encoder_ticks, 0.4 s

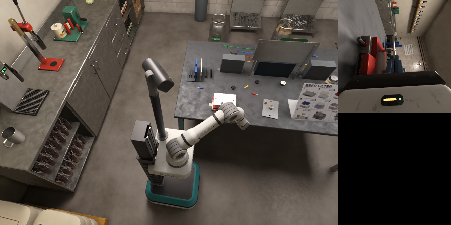R joints -35 57 97 -99 -94 115, 354 474 94, -71 70 0, 0 0 100, 3. Torso joints 507. Base. Camera 181 -501 1493, -14 51 -85, 98 17 -6
1649,2701,3150,919,975,3359,3,507,0,0,2048

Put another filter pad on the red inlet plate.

1649,2718,3143,918,976,3350,18,507,0,0,2048
